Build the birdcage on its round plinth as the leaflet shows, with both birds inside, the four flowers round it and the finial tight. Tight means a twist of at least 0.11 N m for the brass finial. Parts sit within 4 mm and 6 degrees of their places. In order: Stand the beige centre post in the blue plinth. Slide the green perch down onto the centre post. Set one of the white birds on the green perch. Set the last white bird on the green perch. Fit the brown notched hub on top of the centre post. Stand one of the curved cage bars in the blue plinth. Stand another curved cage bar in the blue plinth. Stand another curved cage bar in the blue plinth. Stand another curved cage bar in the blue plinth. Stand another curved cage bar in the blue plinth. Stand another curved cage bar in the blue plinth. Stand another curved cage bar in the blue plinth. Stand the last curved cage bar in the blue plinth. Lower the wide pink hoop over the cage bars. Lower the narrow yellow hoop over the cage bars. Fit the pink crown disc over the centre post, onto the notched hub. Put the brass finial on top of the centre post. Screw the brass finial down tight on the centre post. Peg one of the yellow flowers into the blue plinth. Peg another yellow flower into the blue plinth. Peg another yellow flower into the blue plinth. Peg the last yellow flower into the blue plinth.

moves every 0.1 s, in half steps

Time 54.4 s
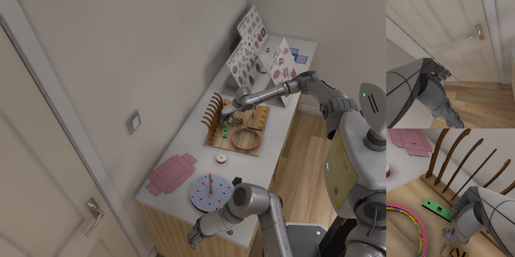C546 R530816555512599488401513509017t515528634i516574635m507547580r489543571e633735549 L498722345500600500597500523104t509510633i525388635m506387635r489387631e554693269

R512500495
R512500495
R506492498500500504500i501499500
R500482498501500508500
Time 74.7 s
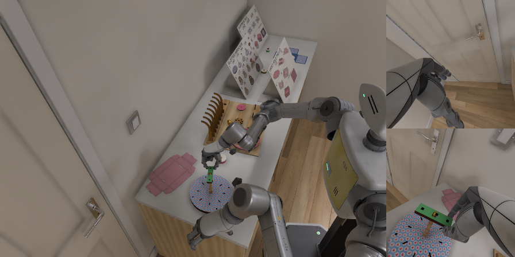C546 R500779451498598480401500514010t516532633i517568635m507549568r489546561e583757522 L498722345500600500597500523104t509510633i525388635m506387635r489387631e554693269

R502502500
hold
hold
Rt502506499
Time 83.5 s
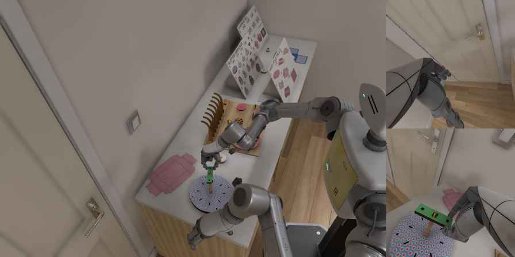C546 R499779451499598479401502513010t516532634i517568635m507549568r489546561e583757522 L498722345500600500597500523104t509510633i525388635m506387635r489387631e554693269

Rt503507498
Rt503507498
Rt503507498
Rt503506499
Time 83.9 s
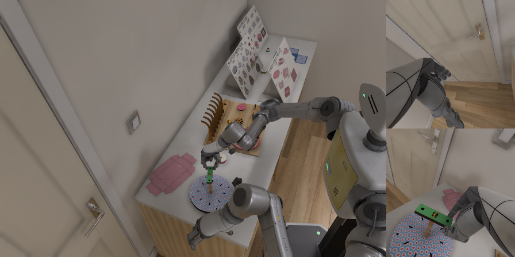C546 R499779451499598479401502513010t516533634i517569635m507549568r489546561e583757522 L498722345500600500597500523104t509510633i525388635m506387635r489387631e554693269

R504498500t503506499
R504498500498502500500t503506499
R504500500498504500500t503507498
R504500500500502500500t503507498
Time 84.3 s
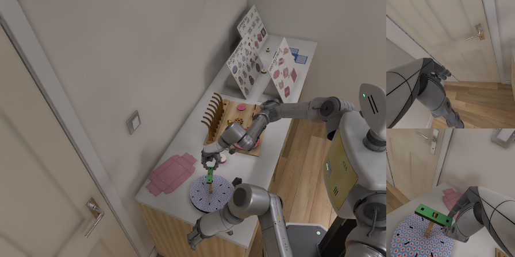C546 R500779451499597478401502515010t516533634i517568635m507549568r489546561e583757522 L498722345500600500597500523104t509510633i525388635m506387635r489387631e554693269

R502500500t503507498
Rt503506499
Rt503506499
Rt503506499
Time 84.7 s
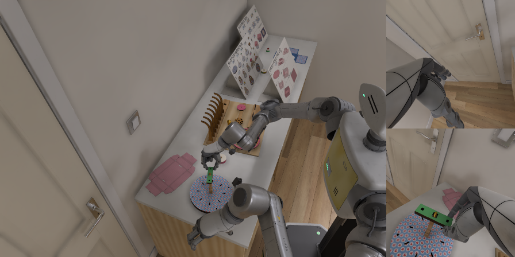C546 R500780451499598478401502515010t516532634i517568635m507549568r489546561e583757522 L498722345500600500597500523104t509510633i525388635m506387635r489387631e554693269

Rt503507499
Rt503507499
Rt504507498
R502500502t504507498
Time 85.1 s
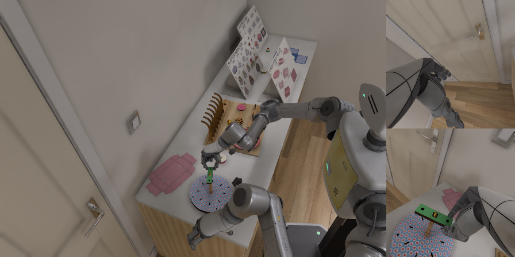C546 R500779451499598478401502514010t516533634i517569635m507549568r489546561e583757522 L498722345500600500597500523104t509510633i525388635m506387635r489387631e554693269

R502502502t504506498
R502502500t503506499
Rt503506499
R502500500t503507499
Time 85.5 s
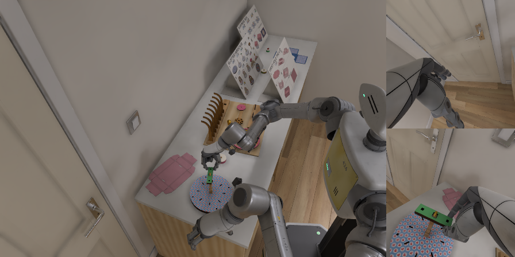C546 R500780451499598478401502515010t516532634i517568635m507549568r489546561e583758522 L498722345500600500597500523104t509510633i525388635m506387635r489387631e554693269

Rt504507498
Rt504507498
Rt504507498
R502500500t503506499
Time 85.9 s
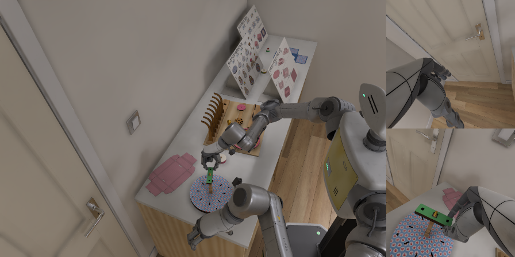C546 R500780451499598478401502515010t516533634i517569635m507549568r489546561e583758522 L498722345500600500597500523104t509510633i525388635m506387635r489387631e554693269

R502514500t503506499
R502528500t504506499
R502544502500498500500t504507498
R502556502t504507498
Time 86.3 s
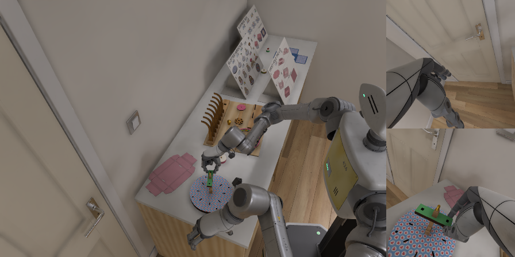C546 R500787451499598478401502514010t516532634i517568635m507549568r489546561e585760521 L498722345500600500597500523104t509510633i525388635m506387635r489387631e554693269

R502560500t504507499
R504560500t504506499
R502554500t504506499
R502548500500498502500t504507498
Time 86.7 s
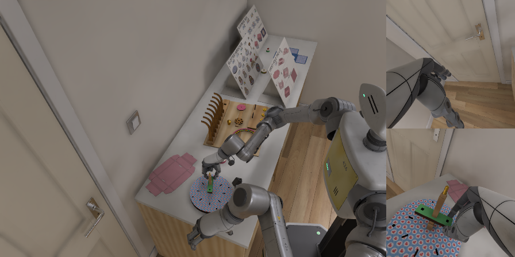C546 R500801451499598478401502513010t516533634i517568635m507549568r489546561e590766519 L498722345500600500597500523104t509510633i525388635m506387635r489387631e554693269

R502538500t504507498
R502528502t504506498
R502514502t504506499
Rt504506499e496496502
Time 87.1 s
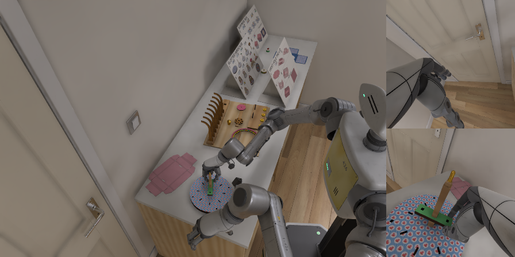C546 R500807451499598478401502513010t516532634i517568635m507549568r489546561e592768518 L498722345500600500597500523104t509510633i525388635m506387635r489387631e554693269

Rt504506499
Rt504507499
Rt503505499i500495499
Rt501502500i500498500
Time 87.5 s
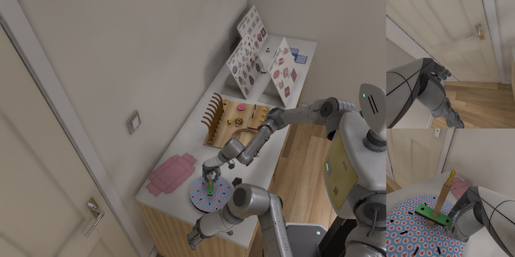C546 R500806451499598478401502513010t516533634i516569635m507549568r489546561e592768518 L498722345500600500597500523104t509510633i525388635m506387635r489387631e554693269

Rt500499500i501500500
R502498500i500500499
Rt500499500i500501500
Rt500499500
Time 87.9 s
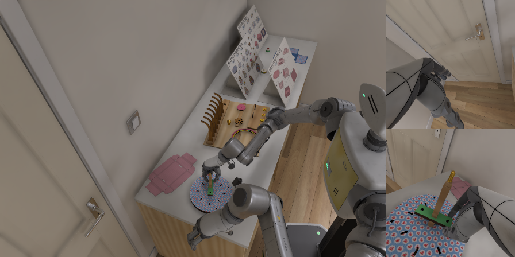C546 R500806451499598478401502513013t515531634i516570635m507549568r489546561e592768518 L498722345500600500597500523104t509510633i525388635m506387635r489387631e554693269

Rt500497500i500503500
hold
Ri500503500m500498503r500498504
Rt500499500i500502500m499499506r500499506
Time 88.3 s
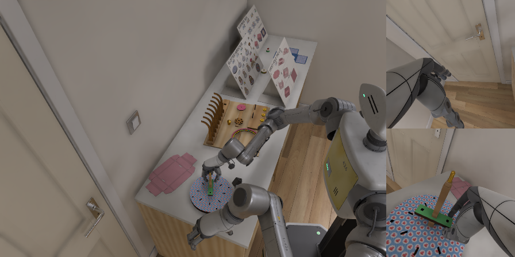C546 R500806451499598478401502513016t515528634i516573635m507548570r489545563e592768518 L498722345500600500597500523104t509510633i525388635m506387635r489387631e554693269

Rt500499500m499500506r500499506
R502492500m500500507r500499506
R502486502t500499500m500500506
R503480514m500499504r500499503
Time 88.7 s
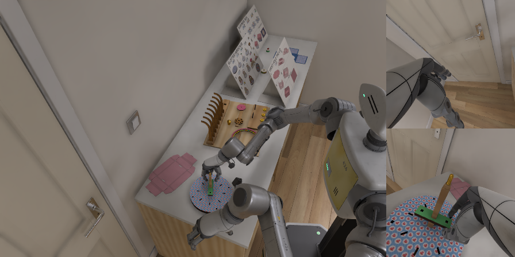C546 R500805451499598478401502513017t515527634i517574635m507547578r489544570e592767518 L498722345500600500597500523104t509510633i525388635m506387635r489387631e554693269

R506474530m500500502
R518470553504500500500m500500501
R528468574508502497500t500501500i500499500m500500501
R537474587512504497500t501504500i500496500
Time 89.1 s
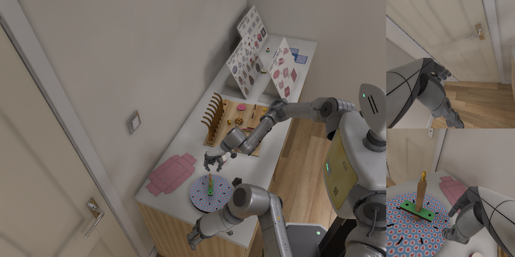C546 R504798465499598482401502514017t515528634i517574635m507547580r489544571e596761526 L498722345500600500597500523104t509510633i525388635m506387635r489387631e554693269

R544480595514504499500
R548488596512504499500t501504500i500496500e557450556
R550492594512504497500t501503500i500496500e559446553
R552496594514504497500i500496499e560446547
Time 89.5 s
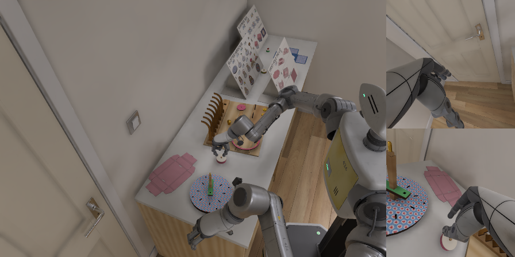C546 R513796484500600491401501517010t516532634i517570635m507547580r489544571e609751539 L498722345500600500597500523104t509510633i525388635m506387635r489387631e554693269

R552498594514504497500t500499500i500499500
R554500594514504497500t500499500i500499500
R554502594514504497500t500506499i500494499m500500499r500500499
R554504594514504497500t500500501i499500500m500500501r500500501
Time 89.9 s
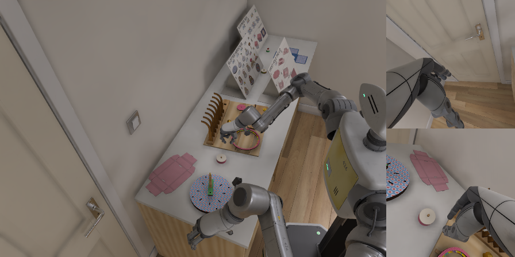C546 R526797508502600502402501520005t516535634i517565635m507547579r489544571e624738547 L498722345500600500597500523104t509510633i525388635m506387635r489387631e554693269

R554504592512504497500t500501500i500498500m500500501r500500501
R554504590512504497500i500503501r500500501
R556506592514504497500e549436514
R556508592514504499500e545436510
